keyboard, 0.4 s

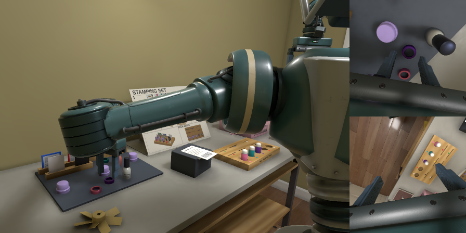R 465 35 855, 0 100 0, -100 0 9, 110. L -197 369 706, 0 100 1, 91 0 -42, 47. Base. Camera 414, 1 24 97, 100 -5 0

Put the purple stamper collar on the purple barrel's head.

L> d3 f11 w2
